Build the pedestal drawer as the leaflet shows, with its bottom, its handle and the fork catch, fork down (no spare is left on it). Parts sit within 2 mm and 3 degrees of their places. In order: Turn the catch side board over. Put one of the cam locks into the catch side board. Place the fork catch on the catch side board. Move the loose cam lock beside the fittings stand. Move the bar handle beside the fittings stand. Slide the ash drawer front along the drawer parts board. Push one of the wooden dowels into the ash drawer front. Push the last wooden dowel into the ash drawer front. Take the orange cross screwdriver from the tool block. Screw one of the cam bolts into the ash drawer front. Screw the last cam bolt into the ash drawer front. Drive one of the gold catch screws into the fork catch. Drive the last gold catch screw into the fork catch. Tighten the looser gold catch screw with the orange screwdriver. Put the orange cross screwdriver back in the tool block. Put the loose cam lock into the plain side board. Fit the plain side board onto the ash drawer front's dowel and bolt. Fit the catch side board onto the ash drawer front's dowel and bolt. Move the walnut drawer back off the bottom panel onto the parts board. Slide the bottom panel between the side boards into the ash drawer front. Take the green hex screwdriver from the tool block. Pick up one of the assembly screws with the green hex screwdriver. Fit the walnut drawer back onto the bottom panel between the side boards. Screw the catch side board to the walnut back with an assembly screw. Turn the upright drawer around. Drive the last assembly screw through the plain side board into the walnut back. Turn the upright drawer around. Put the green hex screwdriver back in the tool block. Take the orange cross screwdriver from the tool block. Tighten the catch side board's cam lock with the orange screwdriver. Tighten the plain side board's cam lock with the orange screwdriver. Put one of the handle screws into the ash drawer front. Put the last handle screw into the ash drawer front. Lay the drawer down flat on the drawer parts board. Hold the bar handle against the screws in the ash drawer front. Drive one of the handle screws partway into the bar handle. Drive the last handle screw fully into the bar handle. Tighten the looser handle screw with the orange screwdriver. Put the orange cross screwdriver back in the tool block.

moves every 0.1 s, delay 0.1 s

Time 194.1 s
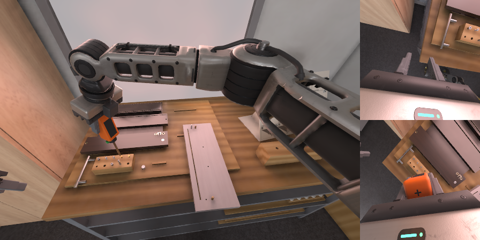C542 R442573325467593515541500591042e532524305 L382602291498596530600500510044e374530205

R497502498
R495504496
R494505496
R495506497
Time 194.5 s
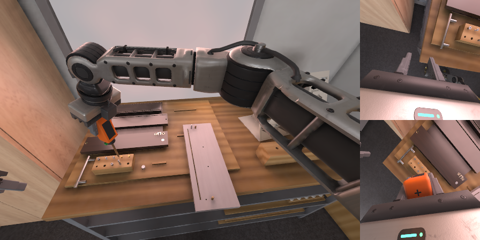C542 R441575324467593515541500591042e531525305 L382602291497596530600500510044e374530205

R497506498
R499505499
R500503500
R501502500
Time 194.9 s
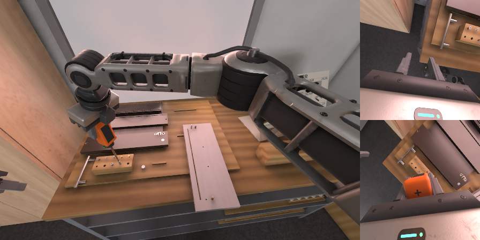C542 R440578324467593515541500591042e529526305 L382602291497596530600500510044e374530205

R501503500
R501504499
R501505499
R502506500499500499500
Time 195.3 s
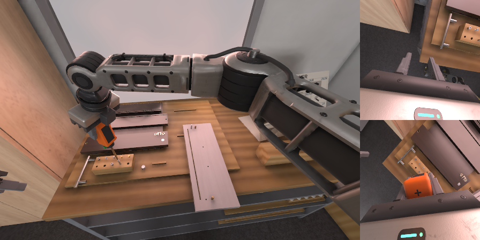C542 R440578324467593516541500591042e529527305 L382602291497595530600500510044e374530206

R502507500
hold
hold
R500503501
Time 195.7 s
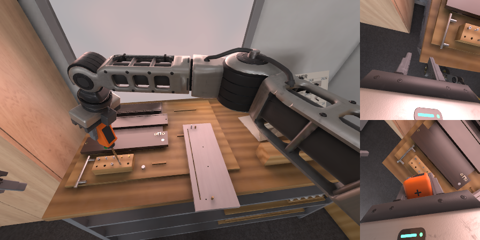C542 R440578324467593515541500591042e529527305 L382602291497595530600500510044e374530206

R500501501
R499497500
R499492500e497494499
R499486500e498491499
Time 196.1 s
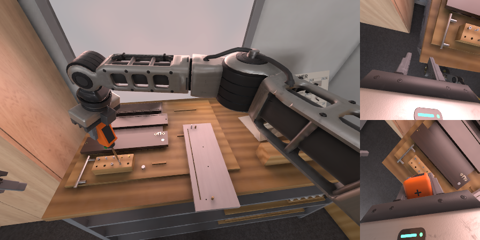C542 R440578323468594514541500591042e529527305 L382602290498596529600500510044e374530205

R500484499e500490499
R500487499e500492499
R500491500
R500495500
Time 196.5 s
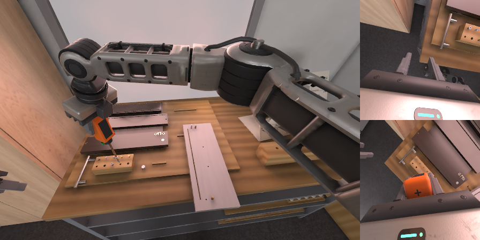C542 R440572323468593515541500591042e529523304 L382602291498596530600500510044e374530205

R500497500
hold
R500499500
R500498499 L501500500
R501494499500499500500 L507501503
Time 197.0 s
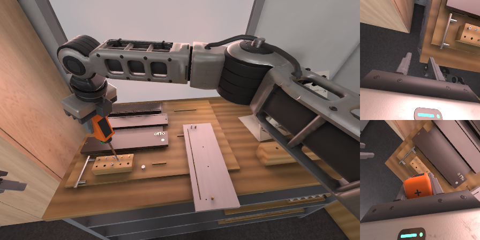C542 R440571324468593515541500591042e529523304 L382602291497595530600500510044e374530205

R504488498500498500500 L515502507500502501500
R514486495500495500500 L527503513500503501500
R525488490500491500500 L538503518501504501500
R536494485500487500500 L544504521501504501500
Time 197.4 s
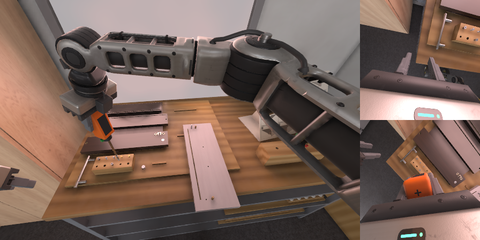C542 R442568322467593513538500593042e532521305 L389603294498595530600500508044e373531210

R543500482501484500500e546500510 L546504523501505501500
R547504480501483499500e549501507 L546504523501505501500
R548504480500483499500 L546505522501505501500
R548505479500482499500 L546505522502505501500
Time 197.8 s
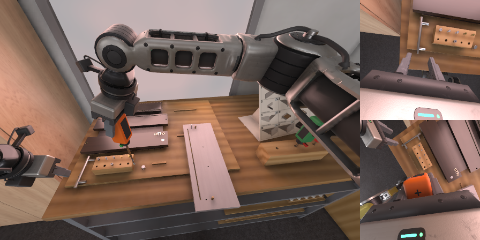C542 R463567314465593506513498599042e557522309 L411605305498595531600502500044e372535233

R548505479500482499500 L546504523502505500500e510506548
R547504479500482499500 L546504523502505500500
R547505480500482500500 L545504522503505501500
R548505480500483500500 L545505522503505500500
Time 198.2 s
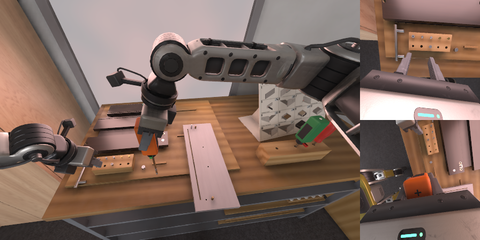C542 R481569306465594499489498599042e572525308 L429607314500594534600503493044e376538249

R549504480500483499500e545505483 L546503523503505500500
R548504479500482499500e543504480 L546504522502505500500e528509541
R548505480500482499500 L546504522503505499500
R546505481501483499500 L546504523503505499500
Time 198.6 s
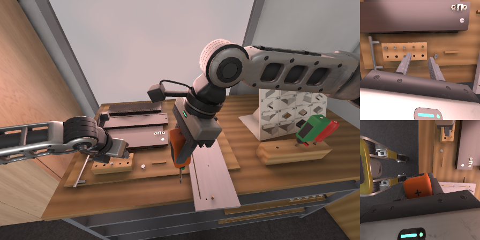C542 R504571296467594489461497592042e597529298 L452608325502593538599504485044e390543272

R542507482500484499500 L546505522503505499500
R531510487500488500500 L545503523504505499500
R519512492500493500500 L545504523504505499500
R509510497 L546504523504505498500
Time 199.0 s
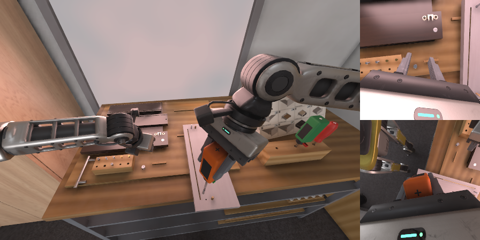C542 R520575289470594483443496582042e608533289 L472611335506591542597504477044e406548285

R503508500 L547504522504506498500
L546504522504506498500
L546504523504505498500
R500499500 L547503523504505497500
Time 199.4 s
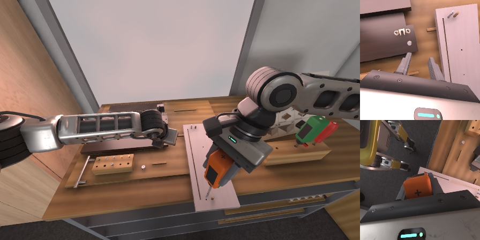C542 R522578289470594483442496581042e609534288 L491612344512588546595503470044e419550291

L546503522504505497500
L542507521504505497500
L536513518503505497500
L524520512502503498500
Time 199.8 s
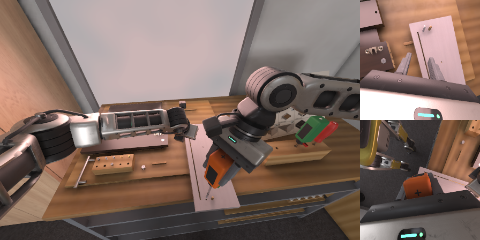C542 R522578289470594483442496581042e609534288 L511615354518585549593501464044e437553295

L512524506
L504522502
L500518501
L499514500501501500500
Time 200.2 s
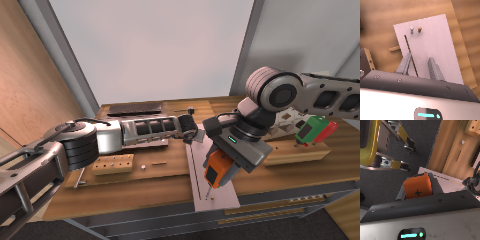C542 R522578289470594483442496581042e609534288 L518625357521584550592500461044e447558294

L498516499
L498518500
L498520500
hold
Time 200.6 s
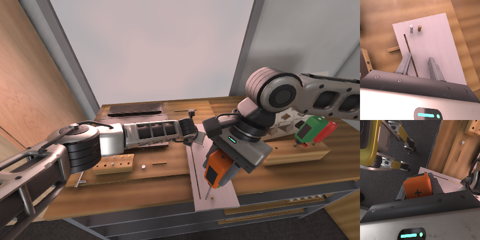C541 R522579289470594483442496581042e609534289 L518625358521582553592502460044e448559295

hold
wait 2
R501500505
R501500506
R501500505
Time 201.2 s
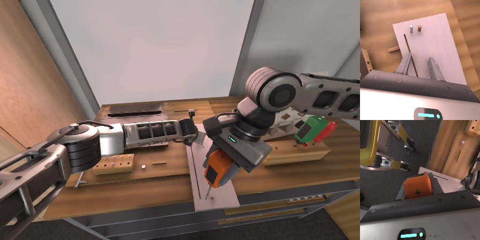C541 R522579290470594483442496581042e609534289 L518625358521582553592502460044e447559295

hold
hold
R501501503499497500500
R501501502499494500500
R500502501500490500500
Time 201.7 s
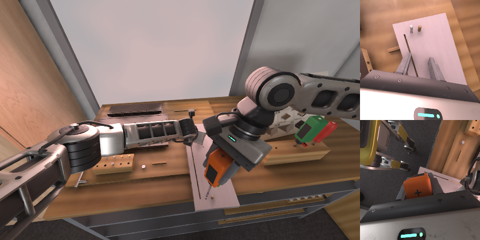C541 R522579290471594483441496580042e609534290 L518625358521582553592502460044e447559295

R500503501500487499500
R501504501499485499500
R502504501499485500500e494498505
R502504501500488500500
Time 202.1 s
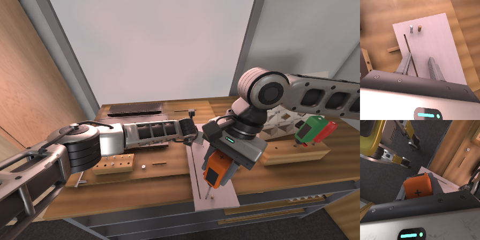C541 R522580289475594477427497568042e607535292 L518625358521582553592502460044e448559295

R501503503500491500500
R501504503499494499500
R501504503
R500503503500502500500
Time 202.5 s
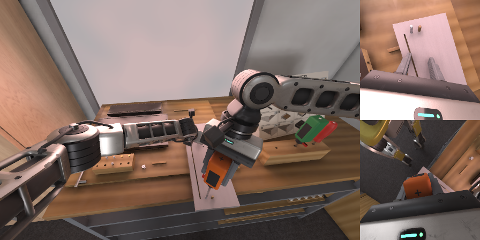C541 R522581289480594474417498556042e605535293 L518625358521582553592502460044e447559295

R500503503500506501500
R500503504500510501500
R500504504499514500500
R500503503499516500500
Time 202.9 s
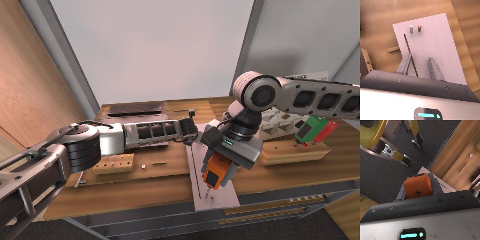C541 R522582289477594477422496563042e606535292 L518625358521582553592502460044e447559295

R500503503498517501500
R500503503498518501500
R500503503498518500500
R500503503499517500500
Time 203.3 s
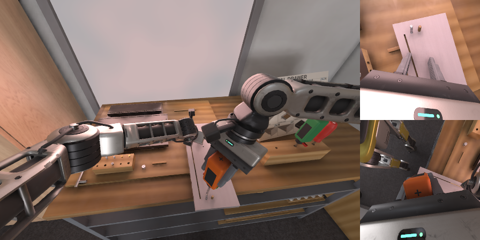C541 R522582290471594483440496580042e609535290 L518625358521582553592502460044e447559295

R500503504499517501500
R500503504499516501500
R501503503498514500500
R501504503498511500500
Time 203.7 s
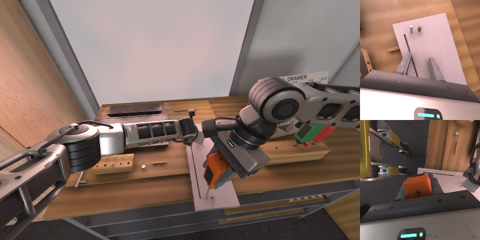C541 R521582291466594492464495593042e612535287 L518625358521582553592502460044e447559295

R500504503499507500500
R500504502499504500500
hold
hold
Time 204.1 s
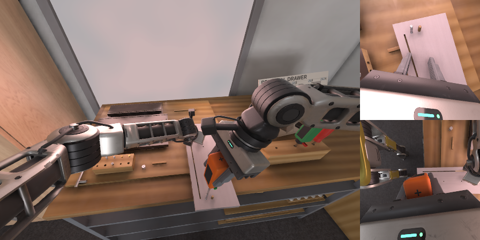C541 R521582291466594495473495596042e612535287 L518625358521582553592502460044e447559295

hold
hold
R501503502
R500502502498499501500
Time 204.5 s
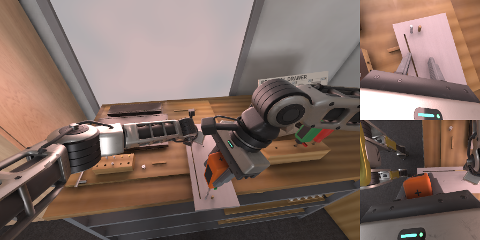C541 R521582291466594495473495596042e612535287 L518625358521582553592502460044e447559295

R500500502499496501500
R500500502499492500500
R501499502500488500500
R501499501500485500500e495497504
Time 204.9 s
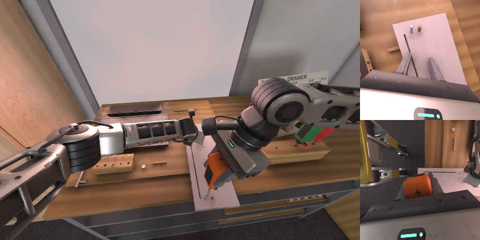C541 R521582290466594492467497594042e612535287 L518625358521582553592502460044e447559295

R501500501500483499500
R501501502500483499500
R502501501499483500500
R502500501499483500500
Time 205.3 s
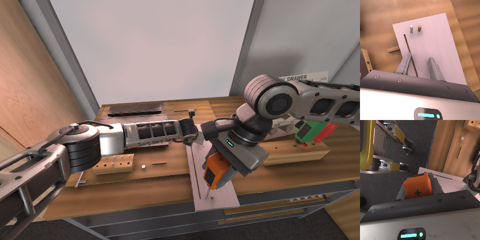C541 R521582290470594484445496583042e609535289 L518625358521582553592502460044e448559295

R501500502500483499500
R501500502500484499500
R502501502500486499500
R502502502500488500500
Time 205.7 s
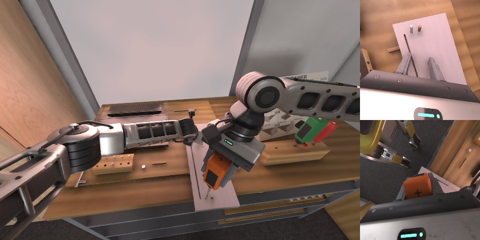C541 R522582289476594477425497567042e606536292 L518625358521582553592502460044e448559295

R501502502500493500500
R500502503499499500500
R500503503499506500500e503496498
R500502503500512501500
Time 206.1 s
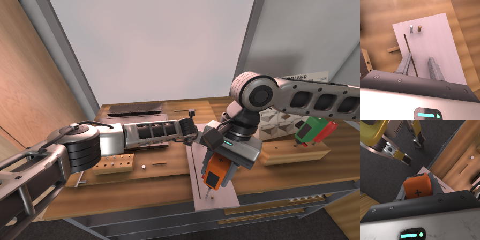C541 R522582289479594474418498558042e605536293 L518625358521582553592502460044e447559295

R500501504500515501500
R500501504499517501500
R500501505499517500500
R500501505500517500500
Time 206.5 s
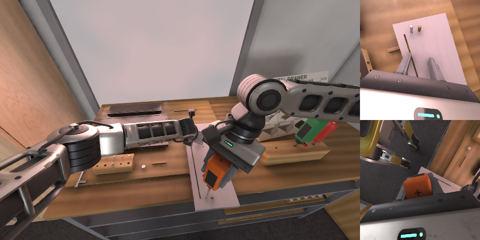C541 R522582289473594479433497574042e608535291 L518625358521582553592502460044e447559295

R499501504500518501500
R499501504499518501500
R500501505499517501500
R500501504500516501500
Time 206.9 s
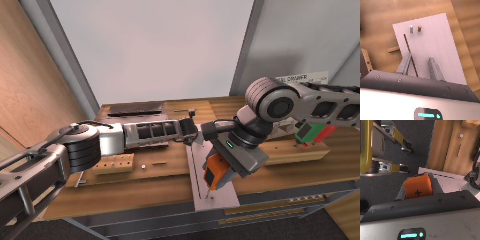C541 R521582290468594487455497589042e611535288 L518625358521582553592502460044e447559295

R501501503500512501500
R501501504499508500500
R501501504499504500500
hold
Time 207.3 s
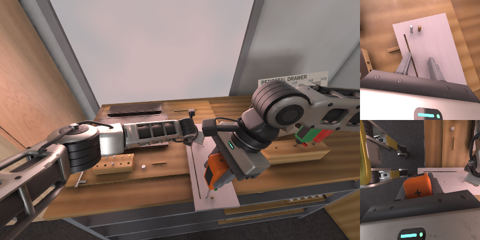C541 R521582291465594494473496596042e612535286 L518625358521582553592502460044e447559295

hold
hold
hold
hold
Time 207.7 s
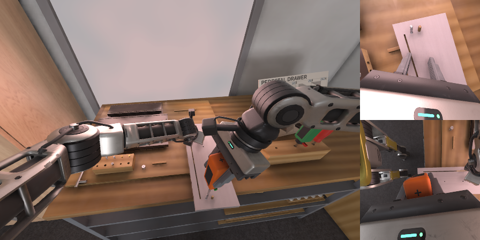C541 R521582291465594494473496596042e612535286 L518625358521582553592502460044e447559295

R501502502
hold
R501503503
hold
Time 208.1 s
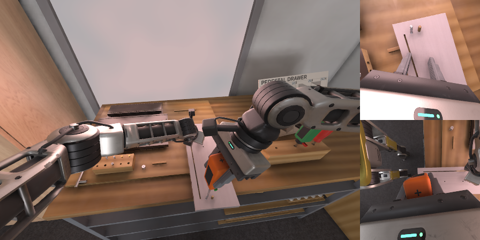C541 R522582291465594494473496596042e612535286 L518625358521582553592502460044e447559295

hold
R501504503
hold
hold
R501505502
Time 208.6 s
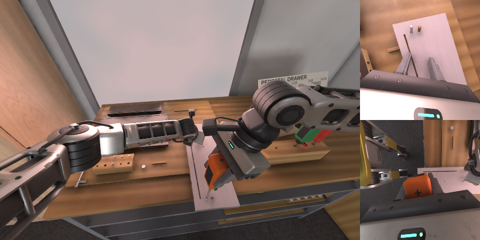C541 R522582291465593494473496596042e612535286 L518625358521582553592502460044e448559295

hold
hold
hold
hold
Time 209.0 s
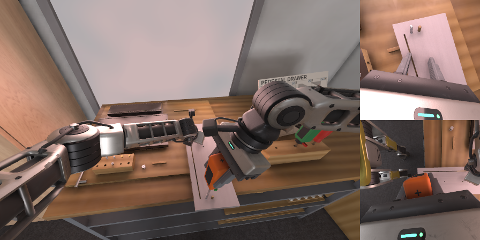C541 R522583291465593494473496596042e613535286 L518625358521582553592502460044e448559295

R501505503
hold
R501506502
R501507502
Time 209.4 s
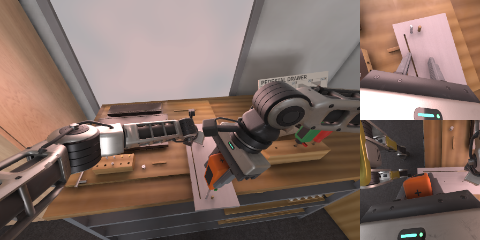C541 R522583291465593494472496596042e613535286 L518625358521582553592502460044e448559295

hold
hold
R501507502
hold
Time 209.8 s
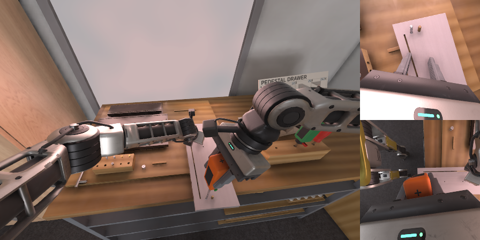C541 R522583291465593494472495596042e613535286 L518625358521582553592502460044e448559295

R501507502
R501507503
hold
R501507503
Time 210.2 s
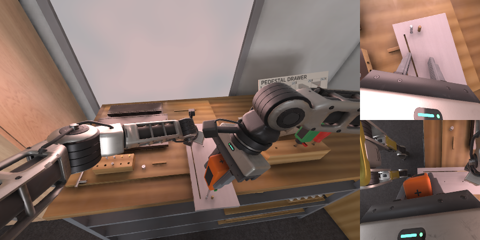C541 R522583291465593494472495596042e613536286 L518625358521582553592502460044e448559295

hold
R501507502
hold
R501507502
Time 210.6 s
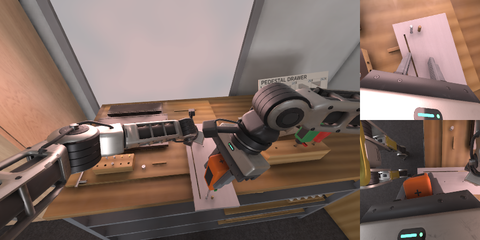C541 R522583291465593494472495596042e613536286 L518625358521582553592502460044e448559295

R501507503
R501508503
hold
hold
